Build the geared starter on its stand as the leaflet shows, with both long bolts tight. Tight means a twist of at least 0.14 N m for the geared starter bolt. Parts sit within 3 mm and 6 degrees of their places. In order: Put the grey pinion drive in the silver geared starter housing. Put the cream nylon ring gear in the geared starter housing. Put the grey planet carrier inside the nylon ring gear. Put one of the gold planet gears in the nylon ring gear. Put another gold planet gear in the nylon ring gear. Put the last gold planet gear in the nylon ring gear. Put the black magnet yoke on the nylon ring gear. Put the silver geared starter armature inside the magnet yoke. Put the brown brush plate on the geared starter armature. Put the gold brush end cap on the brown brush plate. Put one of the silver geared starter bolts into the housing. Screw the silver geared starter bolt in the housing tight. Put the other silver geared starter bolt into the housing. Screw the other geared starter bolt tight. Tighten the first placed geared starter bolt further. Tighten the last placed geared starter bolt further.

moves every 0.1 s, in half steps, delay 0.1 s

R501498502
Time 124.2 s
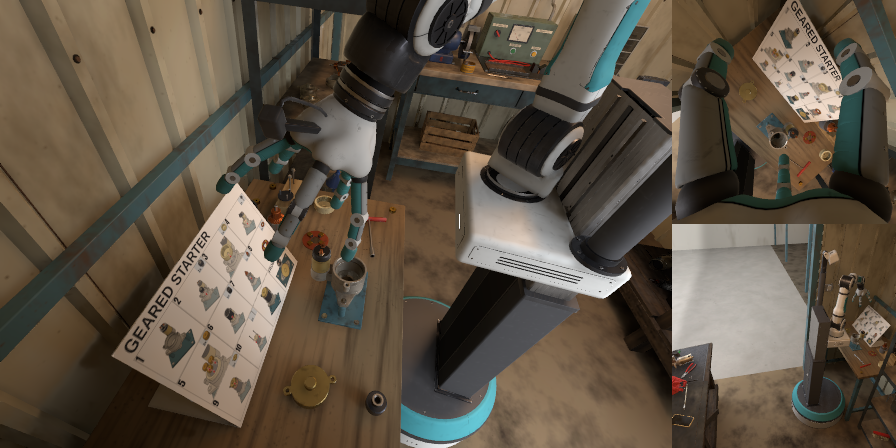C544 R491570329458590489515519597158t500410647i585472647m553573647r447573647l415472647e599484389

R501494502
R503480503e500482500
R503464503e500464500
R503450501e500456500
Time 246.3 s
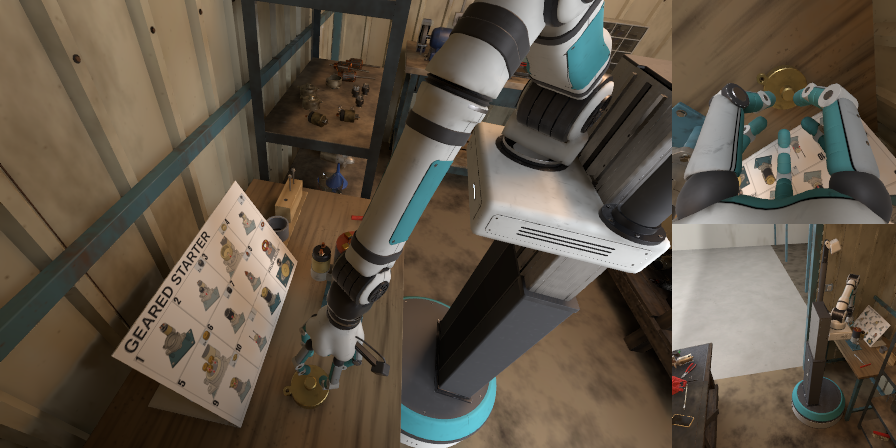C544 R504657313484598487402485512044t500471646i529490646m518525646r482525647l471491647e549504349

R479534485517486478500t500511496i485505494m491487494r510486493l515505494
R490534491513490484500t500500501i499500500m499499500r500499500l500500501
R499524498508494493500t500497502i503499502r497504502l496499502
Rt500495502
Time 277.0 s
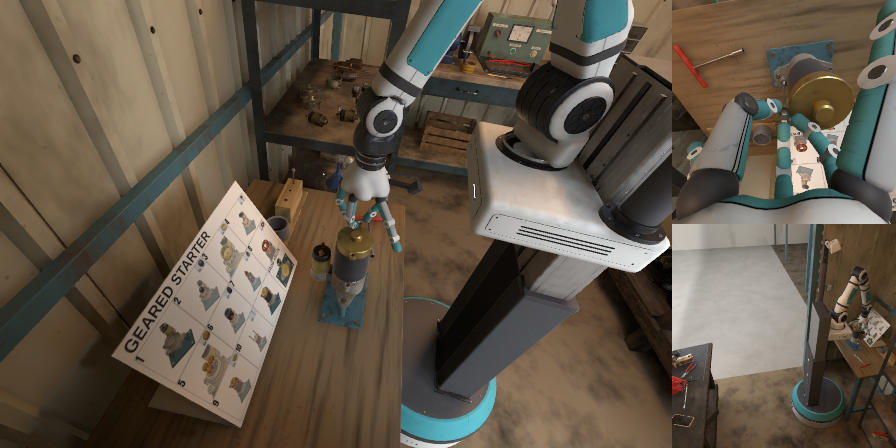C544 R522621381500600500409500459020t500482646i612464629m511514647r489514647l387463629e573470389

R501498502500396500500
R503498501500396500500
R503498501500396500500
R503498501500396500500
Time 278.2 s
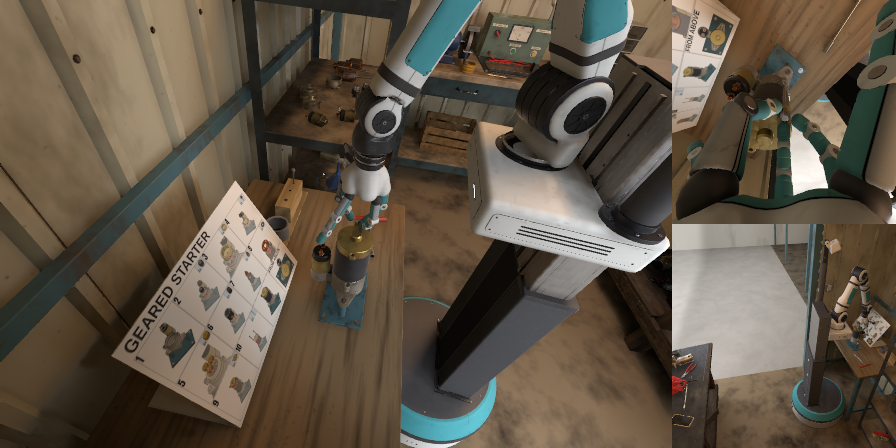C544 R522621381500600500593500463020t500482646i612464629m511514647r489514647l387463629e573470389

R503502503500464500500
R503502503
Rr501501500
hold
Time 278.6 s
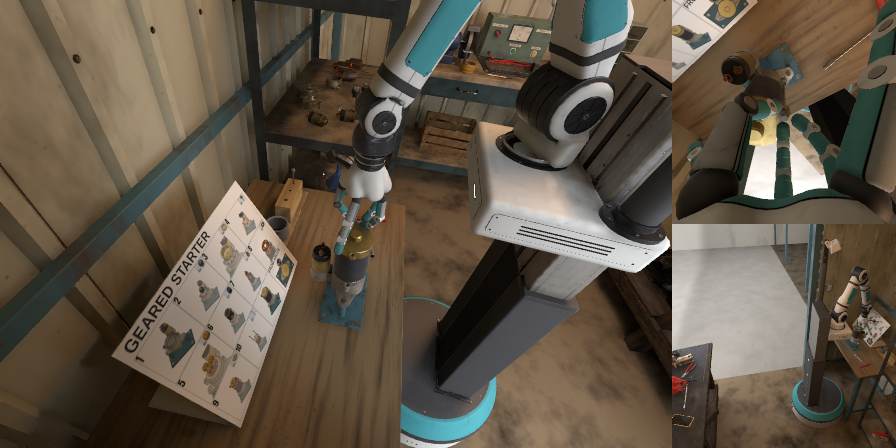C544 R522621381501600500599499489019t500482646i612464629m511514647r489513646l387463629e573471389

hold
Rt500506500i502499498m497497500l497499497
Rt500508498m495493496r503497500
Rt500509497m495493496r505494497
Rt500511495i501500498m495493495l497499497
Rm495493495
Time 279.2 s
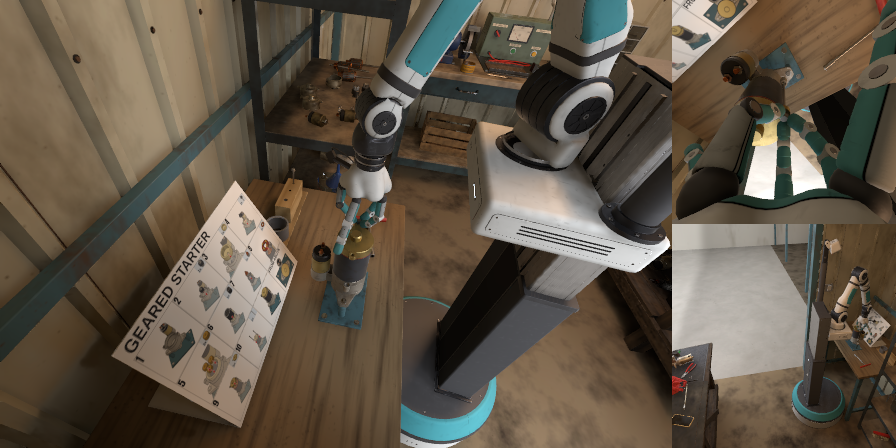C544 R522621381501600500599499488007t500489645i614463628m507509644r492510645l384462626e573471389

Rt500508497i499500500r503497498l497499497
Ri499500501
hold
Rr503496497l501500500
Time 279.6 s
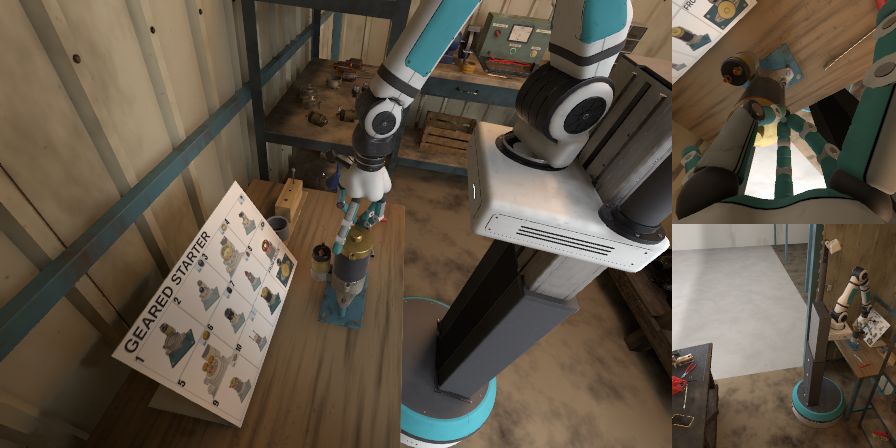C544 R522621381500600500599500488007t500490646i612463629m507509644r492511645l382461624e573471389

Rl501501501
hold
hold
R503500501500544500500
R503500501500586500500
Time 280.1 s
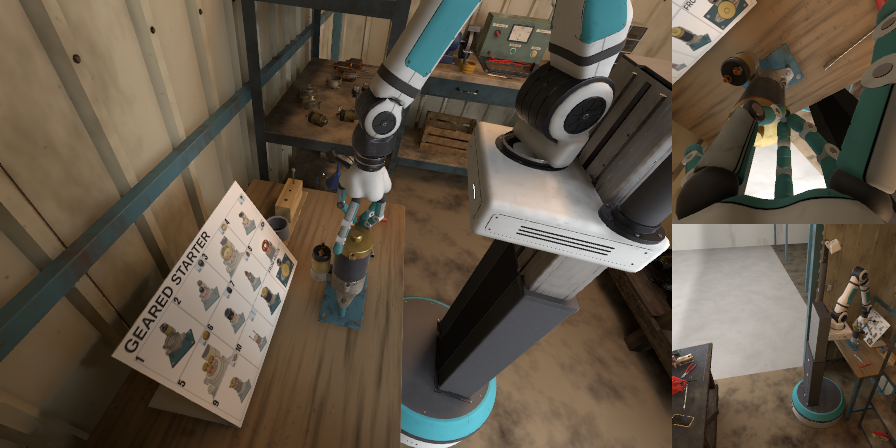C544 R522621381500600500599500484007t500490646i612463629m507509644r492511645l384463626e573471389

R503500501498602501500
R503500501498604501500
R503500501500606500500
R502500499500606500500
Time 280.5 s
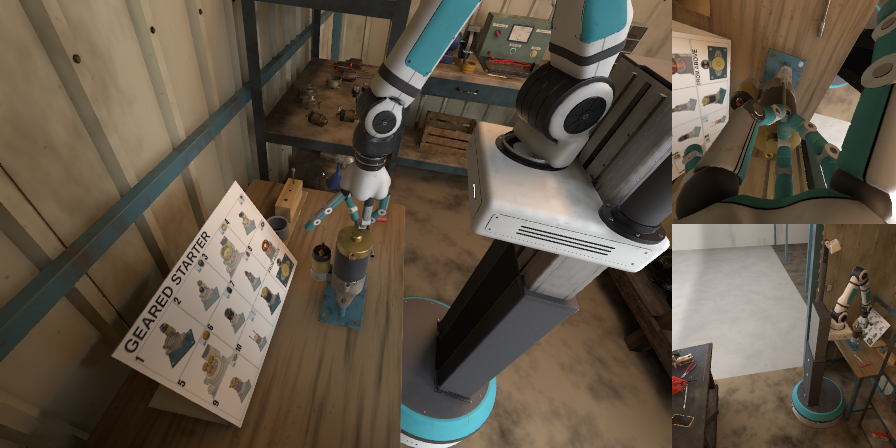C544 R522621381500600500561500420007t500490646i612463629m507509644r493511645l384463626e573471389

R502500499500604500500
R502498499500604500500
R500500500500604500500
R500500500498604501500
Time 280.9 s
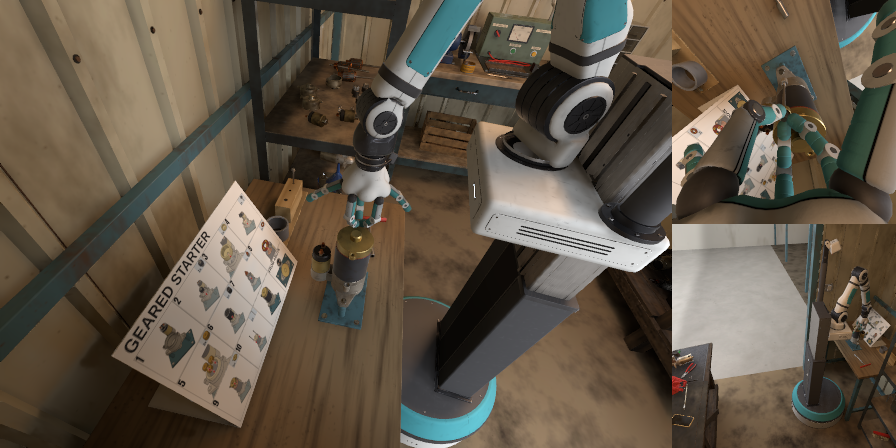C544 R522621381500600500487500401007t500490646i612463629m507509644r493511645l384463626e573471389

R500498500498604501500
R500500500498604501500
R500500500500604500500
R499498503500604500500
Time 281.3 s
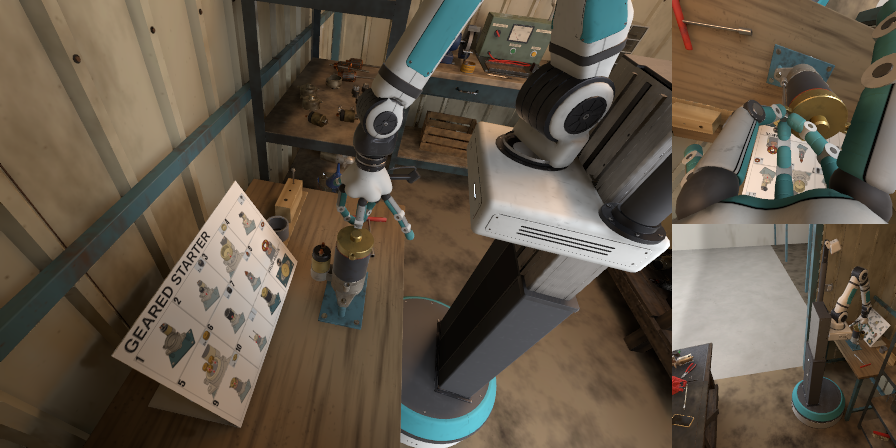C544 R522621381500600500421500439006t500490646i612463629m507509644r492511645l384463626e573471389

R499500503498604501500
R499500503499604503500
R499498503501604502500
R501498502500604500500
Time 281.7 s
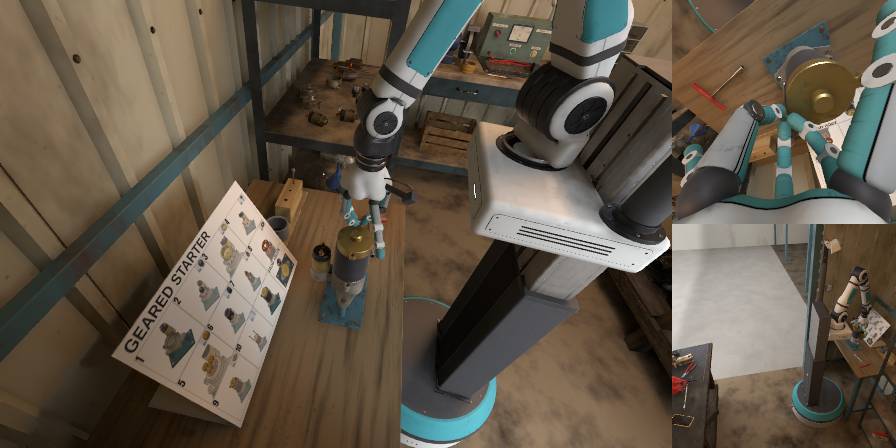C544 R522621380500600500401500513007t500490646i612463629m508508644r493511645l384463626e573471389

R499500503498604501500
R499500503500604500500
R501498502500604500500
R499500503501604502500l502500502
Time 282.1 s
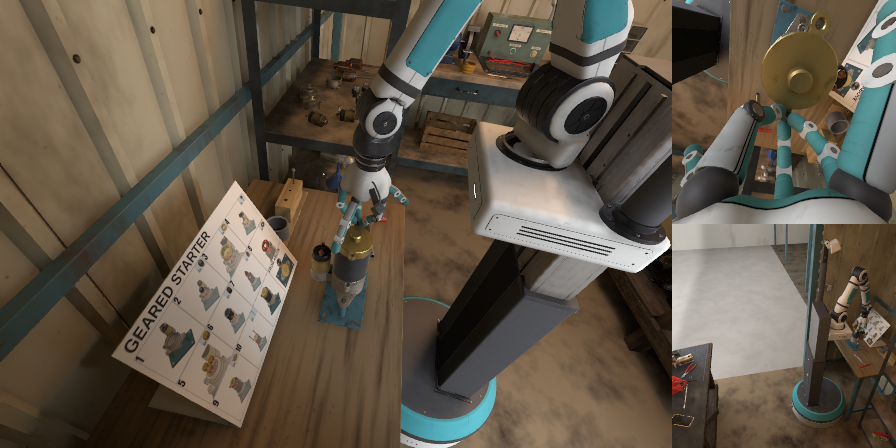C544 R522621380501600500438500579007t500490646i612463629m509508644r493510644l384463626e573471389

R499500503501604502500r503496498
R501500502501602502500
R502500504500604500500
R502500504500604500500r504496497
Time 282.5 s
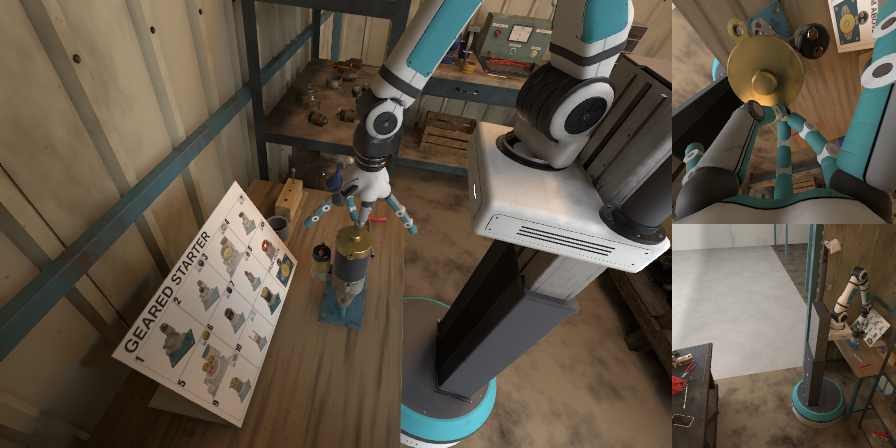C544 R522621380500600500511500599006t500490646i612463629m508508644r493510645l386463627e573471389

R502500504500604500500
R502500504500604500500
R502500504500604500500
R503500503501576502500
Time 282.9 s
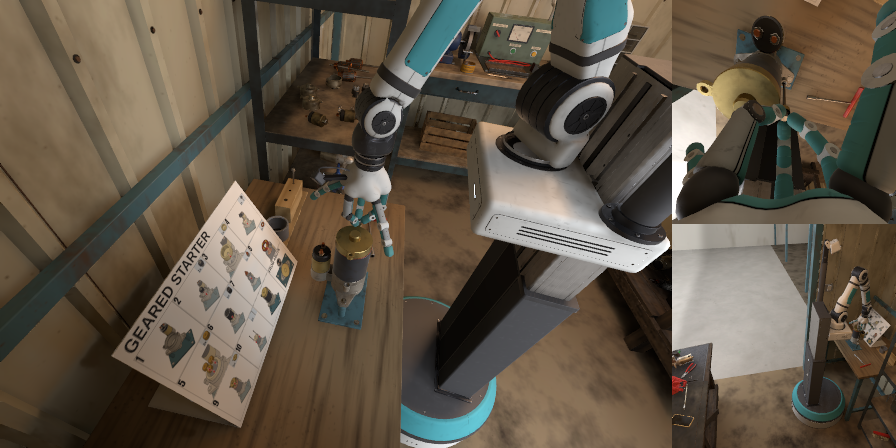C544 R522621380501600500578500562006t500490646i612463629m508508644r493510645l386463627e573471389

R503500503501534502500
R503500501500508500500
hold
hold
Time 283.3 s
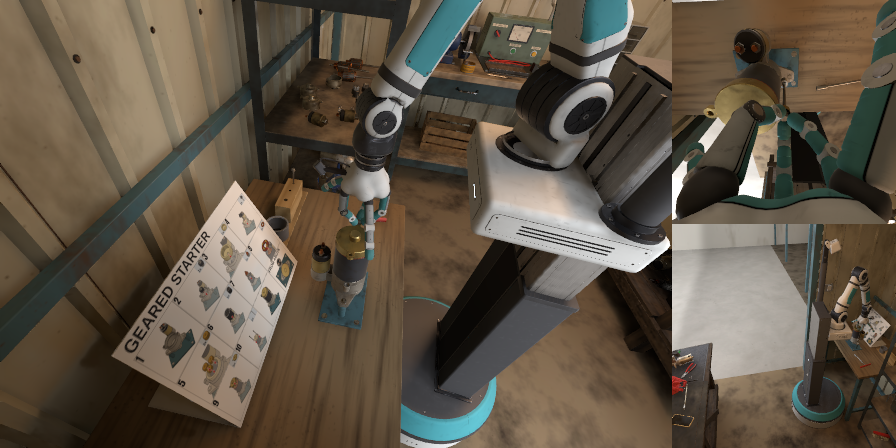C544 R522621380500600500591500541006t500490646i612463629m508508644r493510645l386463627e573471389

R503498503t500503498m497497498r502498499
R503496503t500499500m501500500r499500500
Rm500501500
Rm500501500r500501500
Rt500500499m500501500r500501500
Rt500499499m501502500r499502500
Rt500498499m502503500r499502500
Rt500498500m501502500
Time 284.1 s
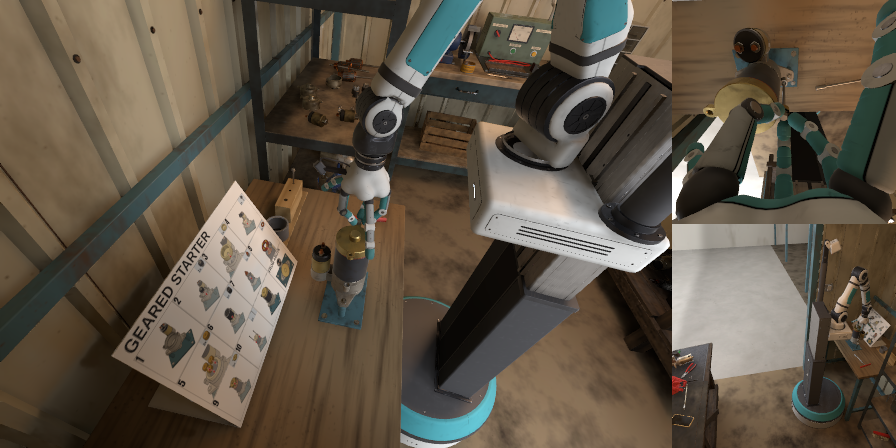C544 R522621381500600500591500541010t500488646i612463629m509509644r492512645l386463627e573470389

Rt500497500
Rt500496501m500501502r499501501l501500501
Ri501500500m500502502
R503498501500474500500m500502502r499501501
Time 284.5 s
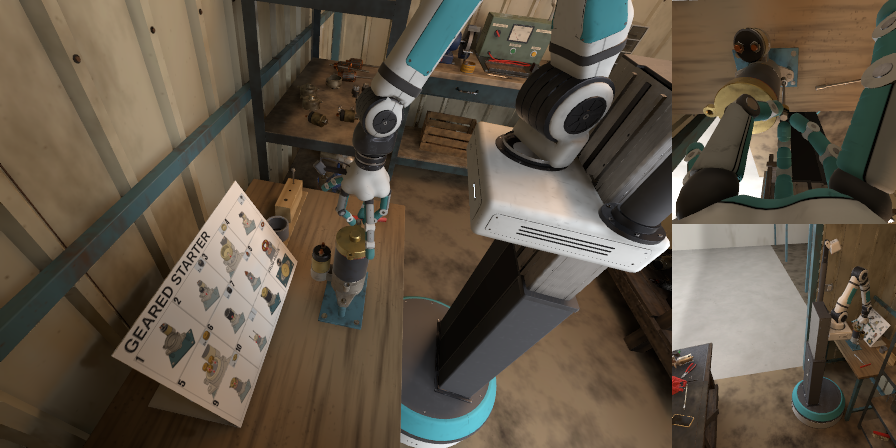C544 R522621381500600500591500541016t500484646i612463629m510512645r490513646l386463628e573470389

R503498501500432500500m500502501
R501498502500404500500
R501498502500396500500
R503498501500396500500
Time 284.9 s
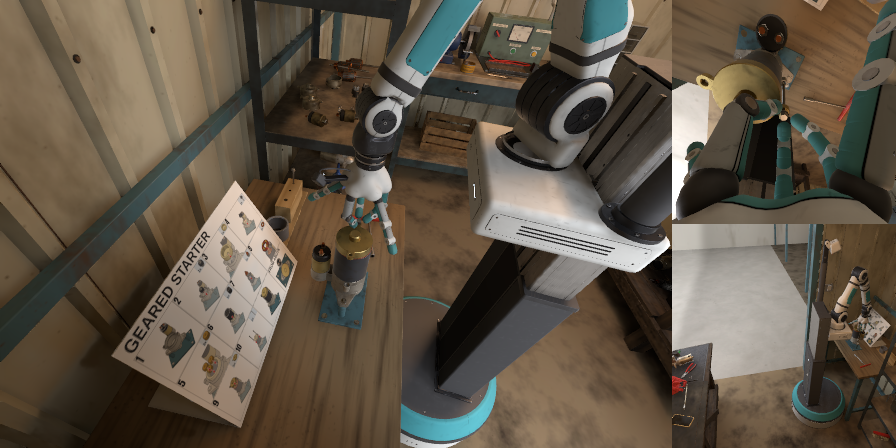C544 R522621381500600500558500581018t500483646i613463629m510514646r490514646l387463628e573470389

R503498501500396500500
R503498501500396500500
R503498501500396500500
R503500501500396500500
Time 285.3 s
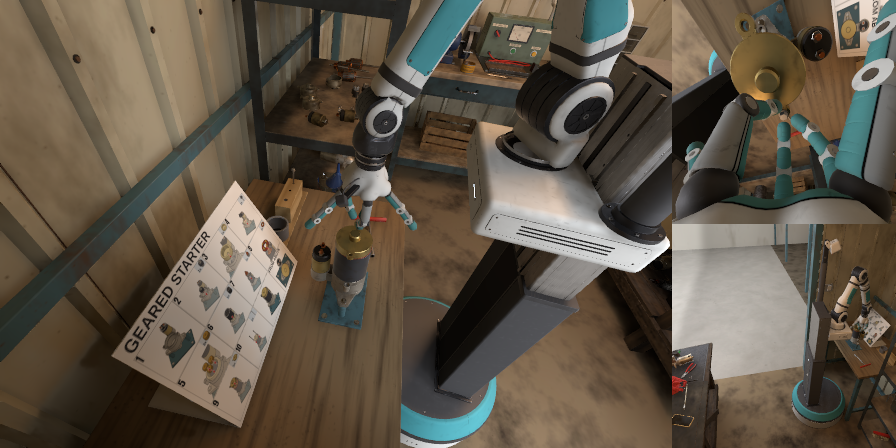C544 R522621380500600501484499599018t500483646i613463629m510514647r490514646l387463628e573470389

R502500504500396500500
R502498504500396500500
R503498501498396501500
R503498501500396500500
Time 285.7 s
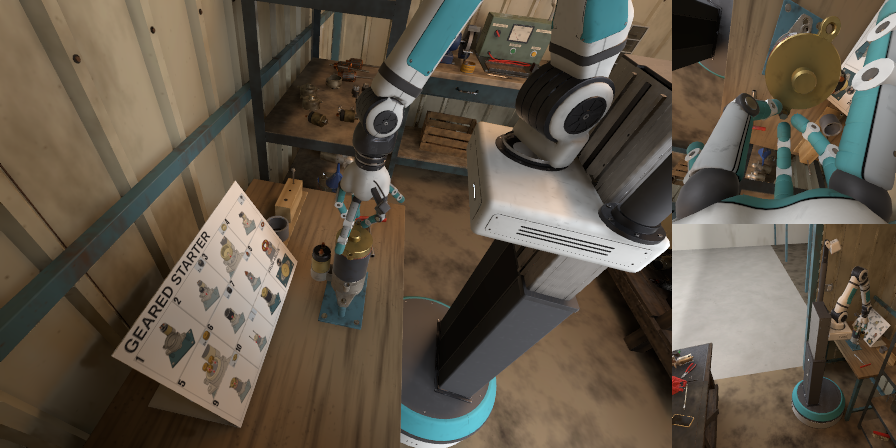C544 R522621381500600500419500558018t500483646i613463629m510514647r490514646l387463628e573470389

R503498501500396500500
R503498501500396500500
R503498501500398500500
R501498502500398500500
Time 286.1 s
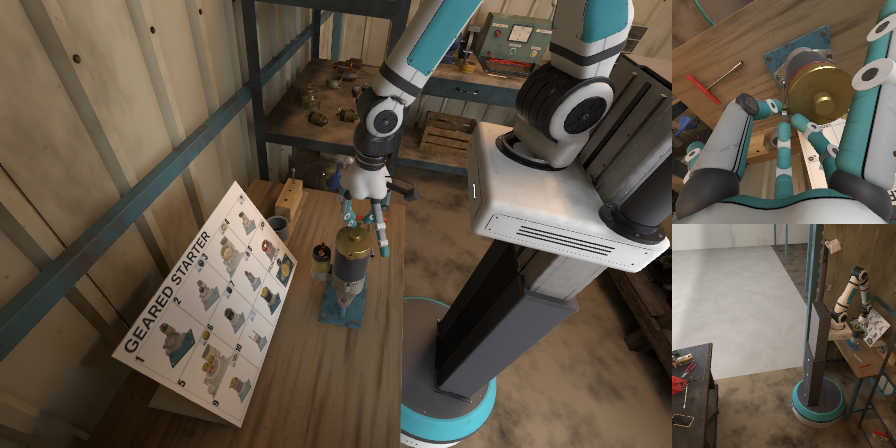C544 R522621381500600500401500484018t500483646i613463629m510514647r490514646l387463628e573470389

R501500502500396500500
R503500501500396500500
R503498501500396500500
R503498501500396500500
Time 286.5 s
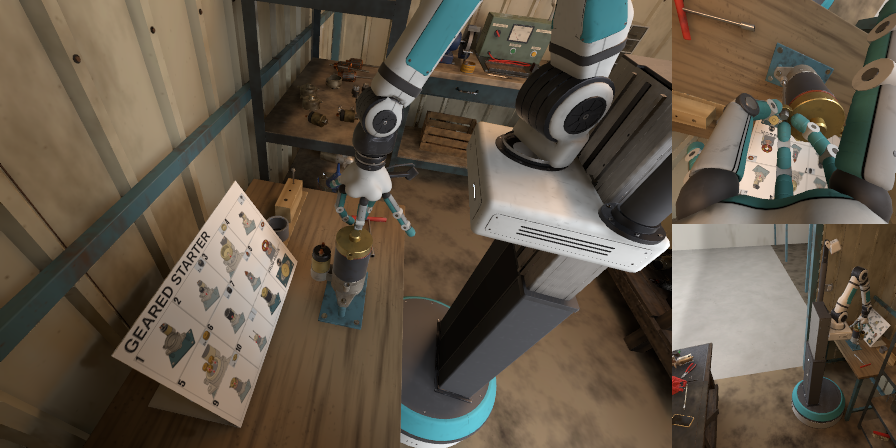C544 R522621381500600500440500420018t500483646i613463629m510514647r490514646l387463628e573470389

R503498501500396500500
R503498501500396500500
R501498502500396500500
R501498502501396502500
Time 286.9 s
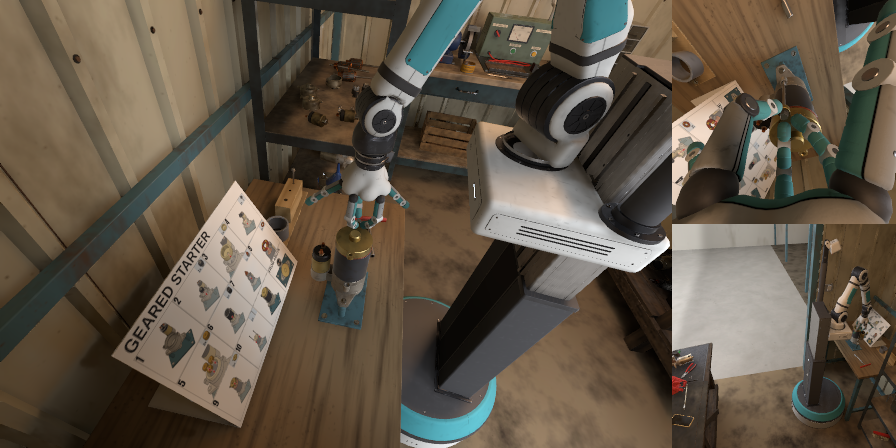C544 R522621380501600500515500401018t500483646i613463629m510514647r490514646l387463628e573470389

R503500503501396502500
R503498503500396500500
R503498501500396500500
R503498501500398500500
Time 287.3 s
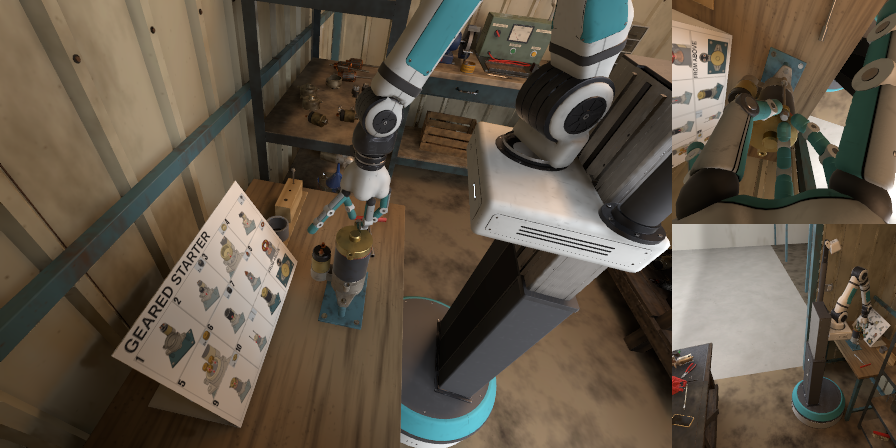C544 R522621381500600500580500440018t500483646i613463629m510514647r490514646l387463628e573470389

R503500501500410500500
R503502501500448500500
R503504501
hold
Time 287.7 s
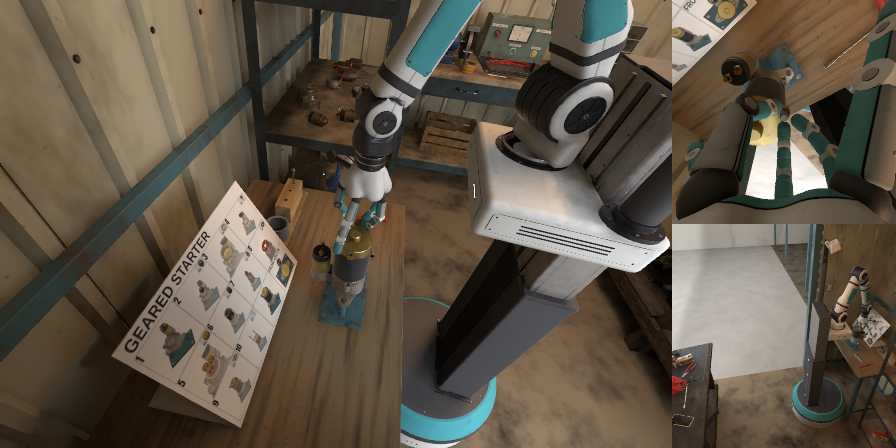C544 R522621381500600500599500488018t500483646i613463629m510514647r490514646l387463628e573471389

Rr499501501
R502502504500500500500r499502501
hold
Rr499502502
Rt500506500i503499497m498497500r501500501l499500498
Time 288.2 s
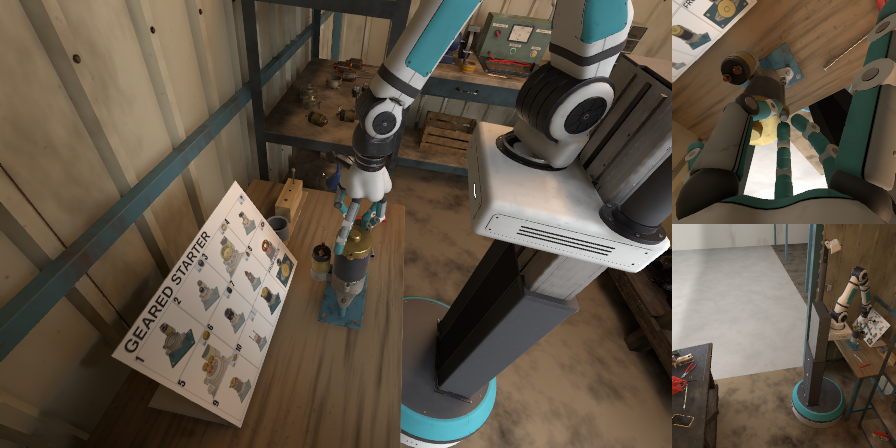C544 R522621381501600500599499489018t500483646i613463629m510514647r490513645l387463628e573471389

Rt500509497m495493496r503497500
Rt500510496l500500499
Rt500511495i503499497m495493496l501501501
Rm495493495
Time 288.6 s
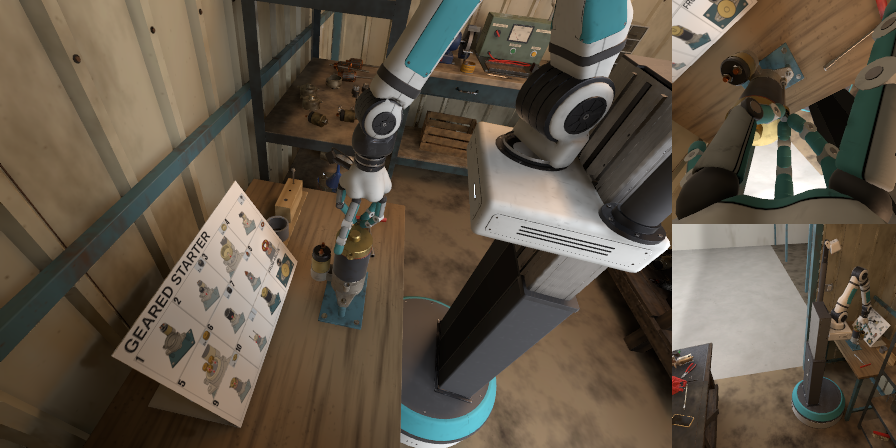C544 R522622381501600500599499489008t500489645i616463626m507510644r492511646l389464629e572471389

Ri503499497r501498500
hold
Rr502497499
Ri499500500
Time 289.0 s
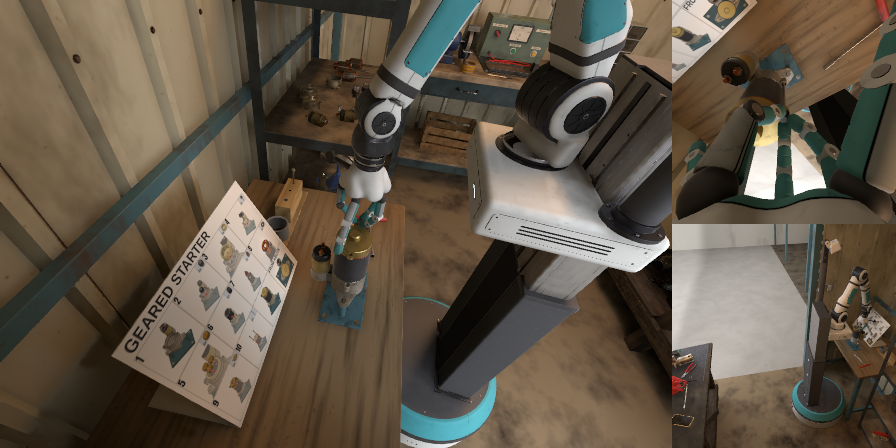C544 R522622381500600500599500488007t500490646i618462623m506510644r493511646l388464629e572471389

Ri499500501r502497499
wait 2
R503500501500544500500
R503500501498588501500
R503500501498604501500
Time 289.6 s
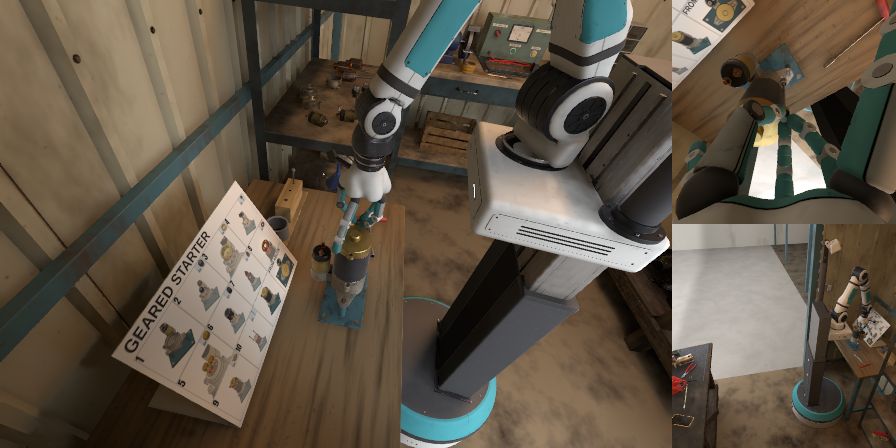C544 R522621381501600500597500476007t500490646i618462624m507509644r494512647l388464629e572471389

R502500499500606500500i499500501
R502500499500606500500m494496496r497494499
R502500499500606500500t500507496m494497497r495495500
R499500498500606500500m494496496r494495500
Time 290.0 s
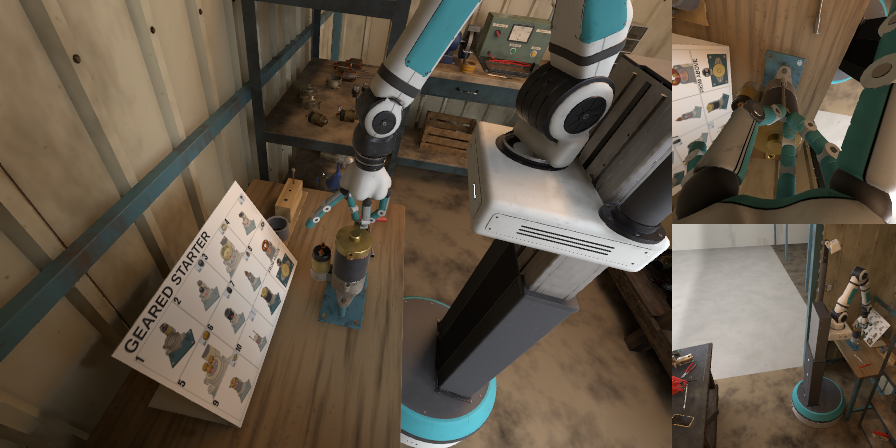C544 R522621381501600500553499415007t500490646i617462624m508506643r499514646l388464629e573471389

R497500497501606502500r493497501
R493500499501608502500t500506497r491497502
R491500499501608502500t501506497r489499503
R494500500501606502500t500507496r492500503
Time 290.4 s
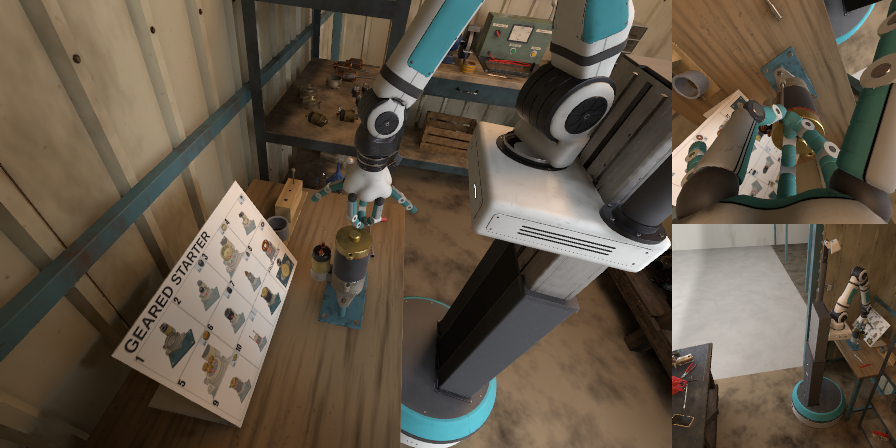C544 R523621381501600500478500402003t500491646i617462625m507502640r499513645l388464629e573471389

R494500502499606503500r493501503
R494502502499606503500m495501499
R495502504500606500500r494501503
R495502504500606500500r494501503
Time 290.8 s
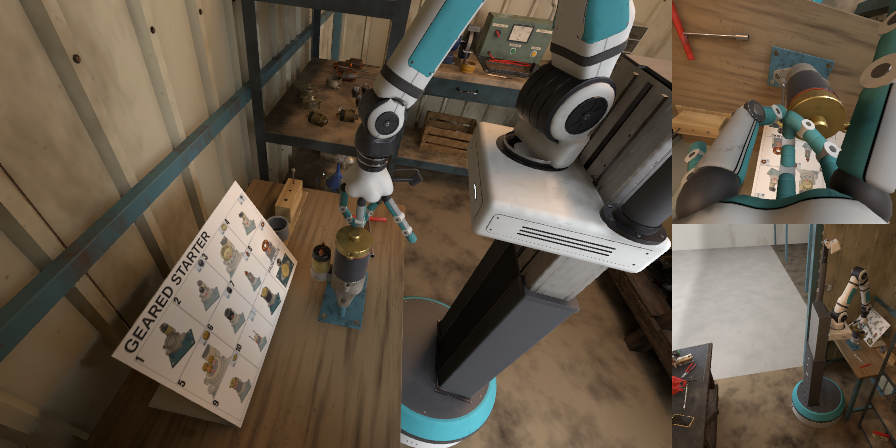C544 R523621380500600500411500455004t500491645i617462625m507502640r499514645l388464629e573470389

R496502506500606500500r493501503
R496502506500606500500
R496500506500606500500
R498500505501606502500m495502499
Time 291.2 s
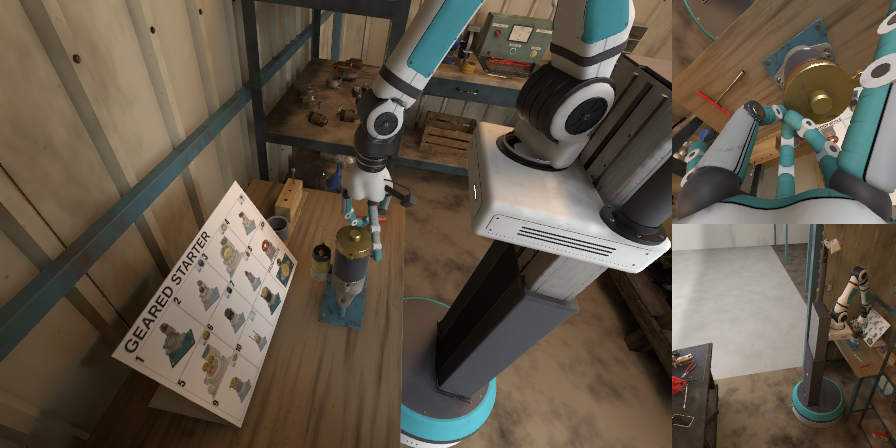C544 R523621380500600500402500521006t500491645i617462625m508501640r494515648l388464629e573471389

R499500507501606502500
R499500507500606500500
R500500506500606500500m494502500
R500500506500606500500
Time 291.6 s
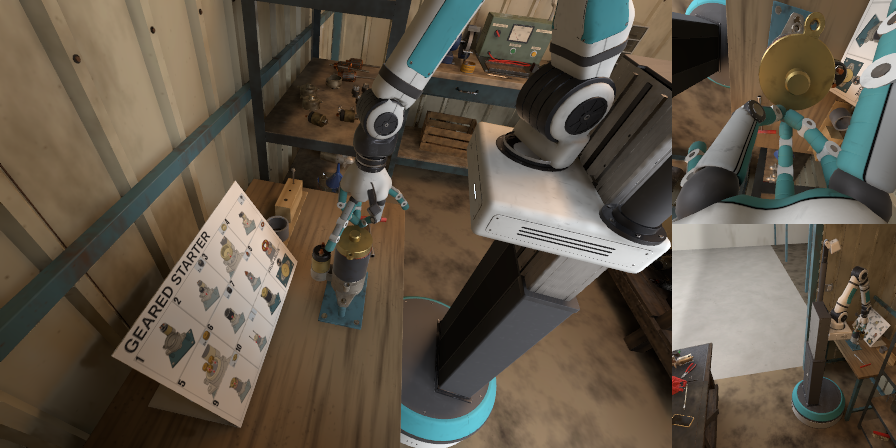C544 R522621380500600500445500584006t500491645i617462625m509500640r493515648l388464629e573471389

R502502506500606500500m495503500
R504502505500606500500
R504500505500606500500
R505500507500606500500
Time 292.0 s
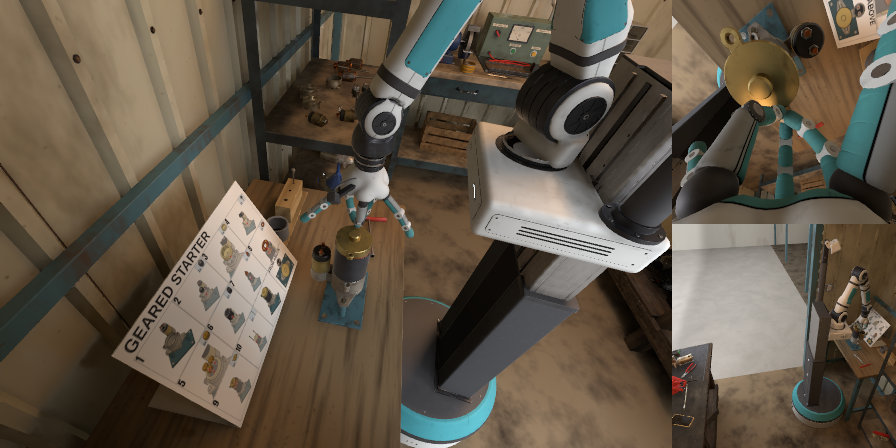C544 R522621380500600500520500598006t500491645i617462625m508501640r493515648l388464629e573471389

R506500504500606500500
R508500503500606500500
R508500503500578500500
R507500501500536500500
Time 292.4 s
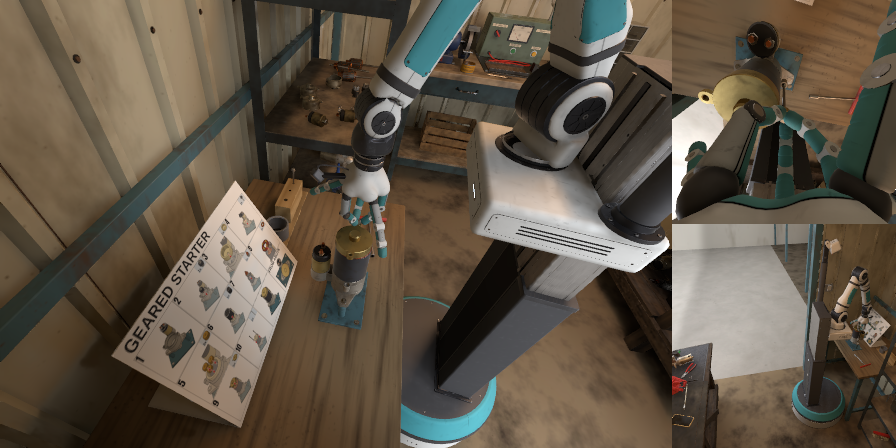C544 R521621381500600500583500555006t500492645i617462625m508501640r493515648l388464629e573471389

hold
R507500501499502498500
hold
hold
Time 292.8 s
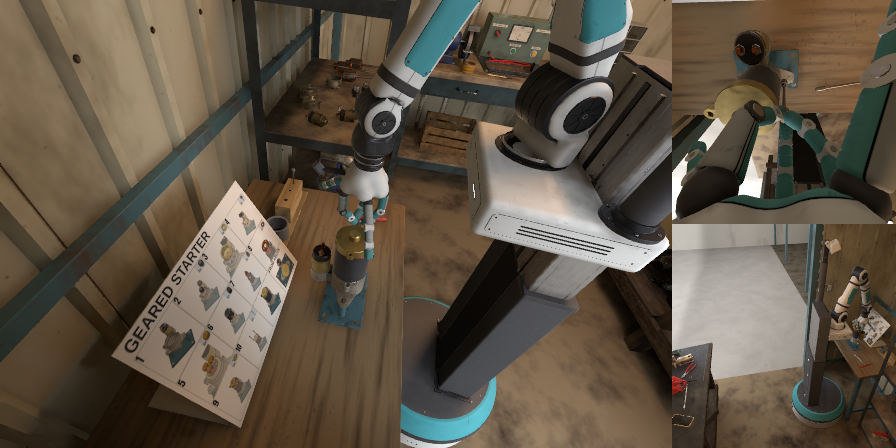C544 R521621381500600500591500542006t500492645i617462625m508501640r493515648l388464629e573471389

Rm497501500
R507498501t500503499m498501500
R507494501t500499500m499500500
Rm500501500r500501500
Rm500501500r499501500
Rt500500499m500502500r499502500
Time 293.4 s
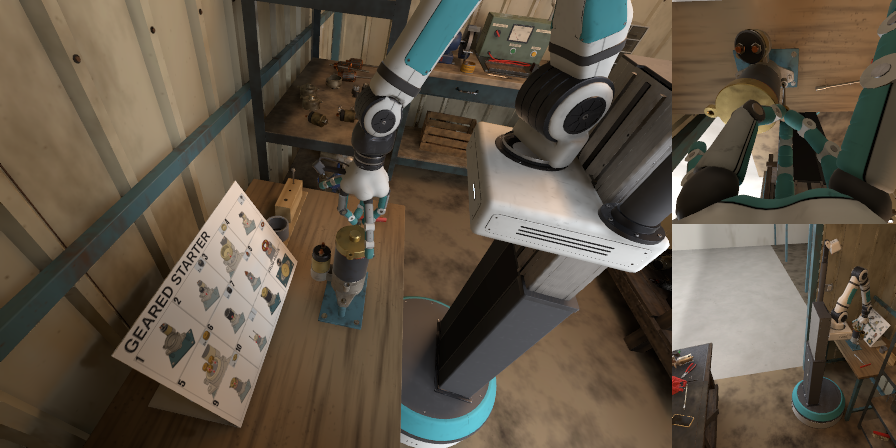C544 R522621381500600500591500541008t500490646i617462625m509501640r493515648l388464629e573470389

Rt500499499m500503500r498502500
Rt500497499m502505500r498503500
Rm501505501
Rm501502501
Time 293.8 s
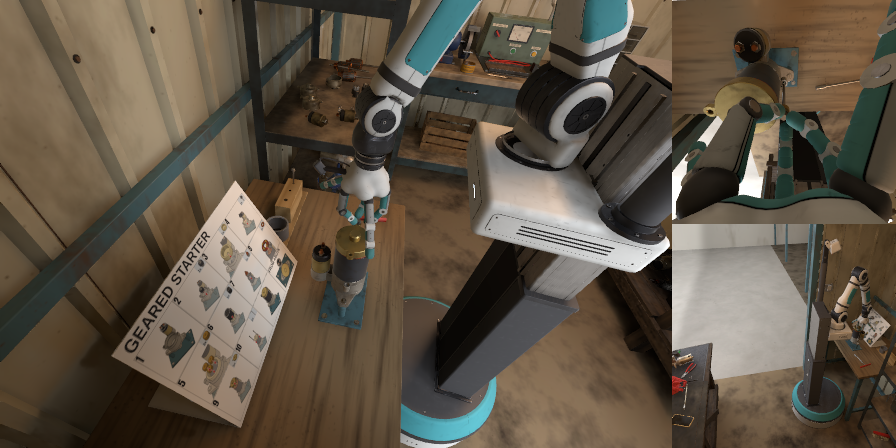C544 R522621381501600500591500541013t500488645i617462625m510504640r491518648l388464629e573470389

Rt500497501i498501502m500504503r499499499
R503498501500494500500t500496502i497501503m500506505r499497499l499500500
R503498501500458500500i497501503m500507505r499497499l500500501
R503498501501418502500i498501502m500505503l500499500
R501498502501400502500t500499500
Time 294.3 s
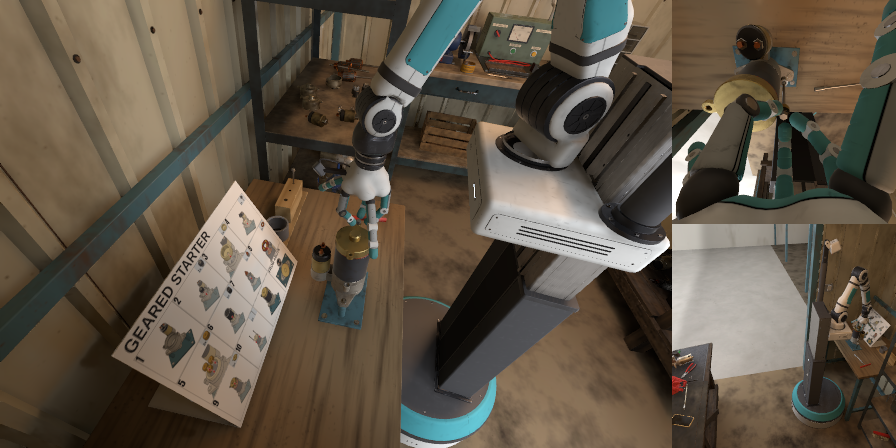C544 R522621381501600500585499553018t500483646i614462627m511511645r489516647l387464629e573470389

R503498501500396500500t500499500r500499499
R503500501500396500500m500501500l499500500
R503500501500396500500
R503498501500396500500i500500501
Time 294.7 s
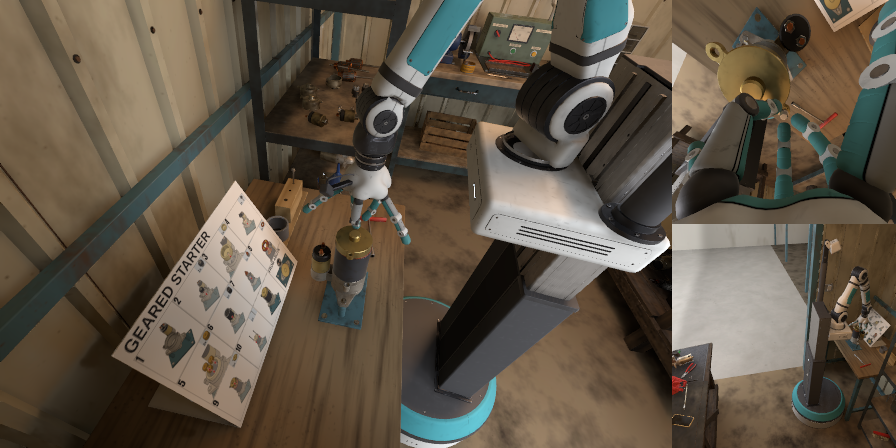C544 R522621381500600500525500597019t500482646i613463628m511513646r489515647l387463629e573470389

R501498502500396500500
R501498502500396500500
R503498501500396500500
R503498503500396500500
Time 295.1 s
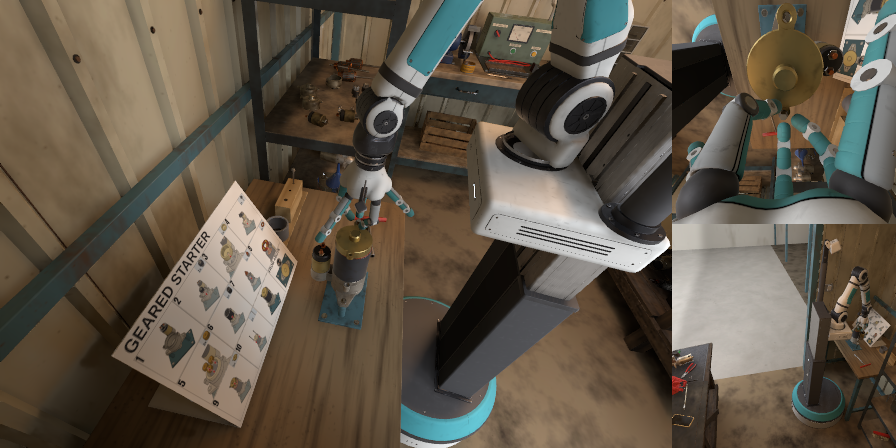C544 R522621381500600500449500586020t500482646i612463630m510514646r489515646l387463629e573470389

R503500503500396500500
R501500502500396500500
R503498501500396500500
R503498501500398500500
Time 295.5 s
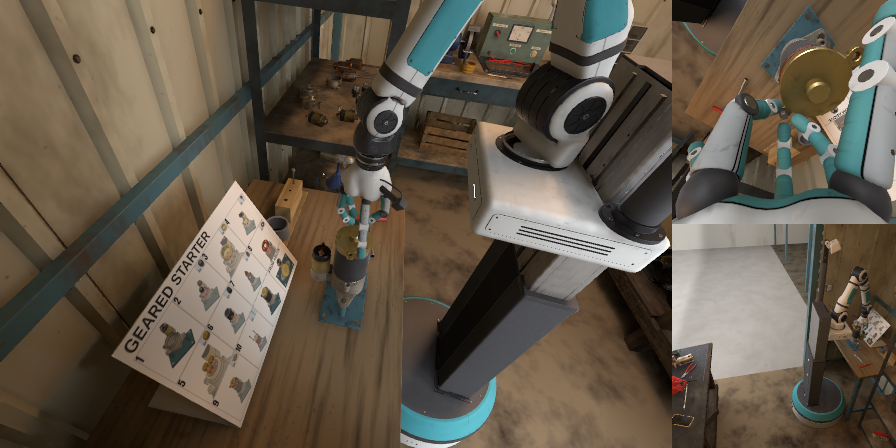C544 R522621381500600500403500525020t500482646i611464631m511514646r489515646l387463629e573470389

R503498501500398500500
R501498502500396500500
R501498502500396500500
R503498501500396500500
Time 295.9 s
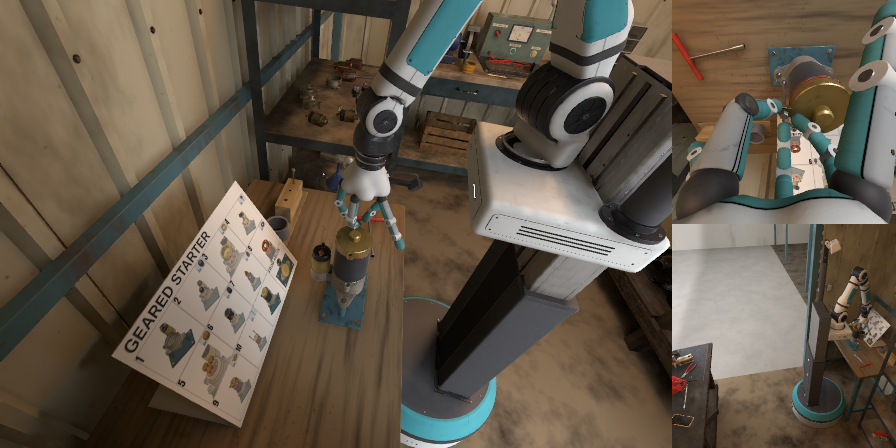C544 R522621381500600500413500450020t500482646i611464631m511514646r489515646l387463629e573470389

R503498501500396500500
R503498501500396500500
R503500501500396500500
R503500501500396500500
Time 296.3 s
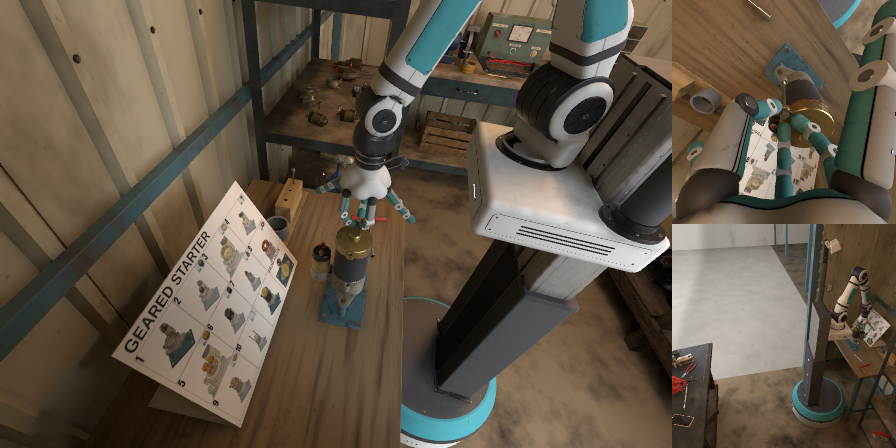C544 R522621381500600500474500404020t500482646i611464631m511514646r489515646l387463629e573470389

R501498502501396502500
R501498502501396502500
R503498503500396500500
R503498501500396500500
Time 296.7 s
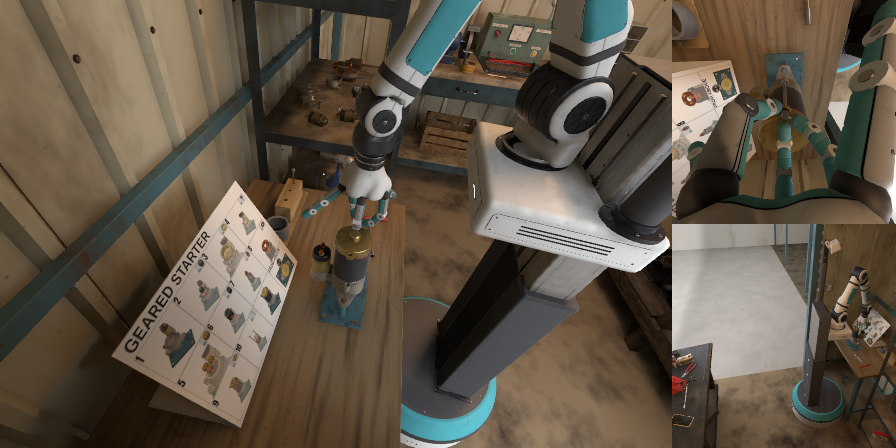C544 R522621381500600500549500413020t500482646i611464631m511514646r489515646l387463629e573470389

R503498501500396500500
R503498501500398500500
R503502501500424500500
R503506501500464500500
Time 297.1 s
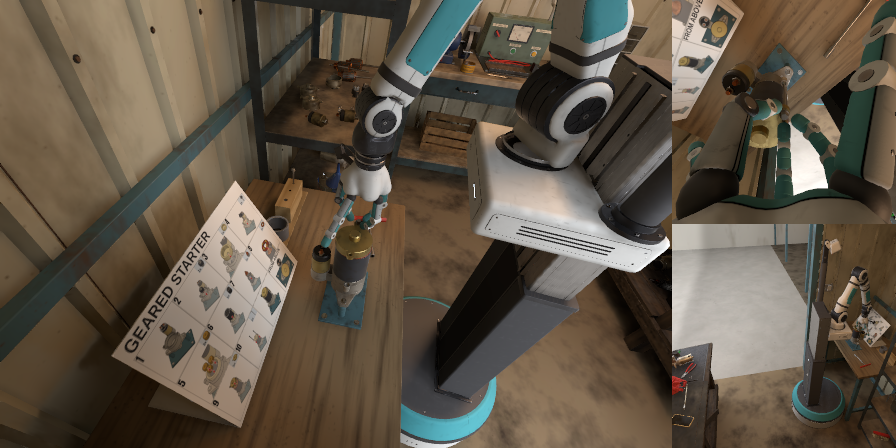C544 R522621381500600500596500473020t500482646i611464631m511514646r489515646l387463629e573470389

hold
Rm500501501
R502502504
Rr500501502
Rt500502500i503499497m499498500r501499501l498499497
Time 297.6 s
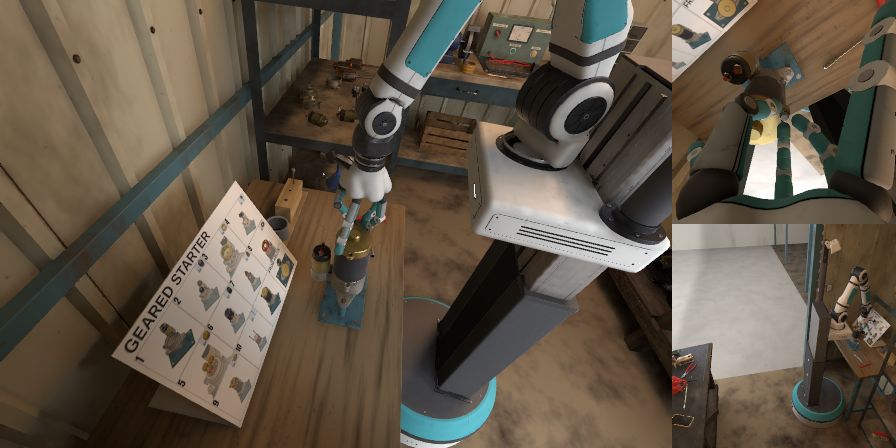C544 R522621380501600500599499489019t500482646i611464631m511515647r490514645l387463629e572471389

Rt500508499m495493496l497499497
Rt500509497
Rt500510496i503499497m495493495l500500499
Rt500511495m495493495l498500498
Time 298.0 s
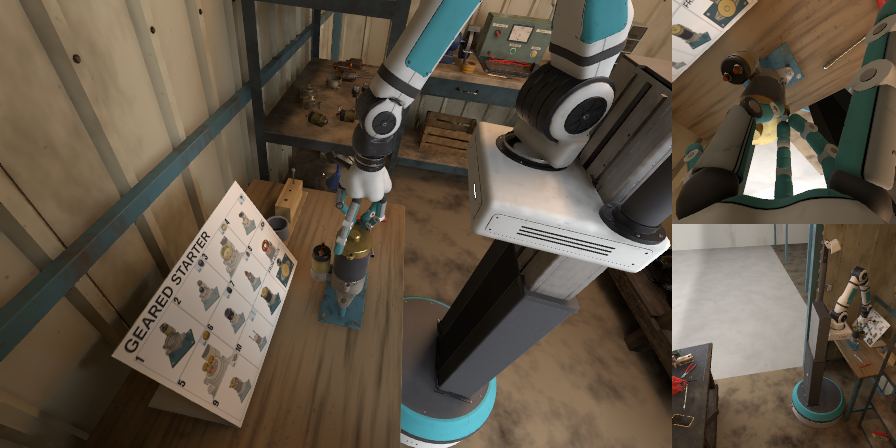C544 R522621380501600500599499489010t500488646i613463629m507510644r491512646l384462626e572471389

Rt500510496i503499497l499500499
Ri503499497l502500501
Rt500508496i503499497l501500501
Ri503499497r499501501l501500501
Rl502501502
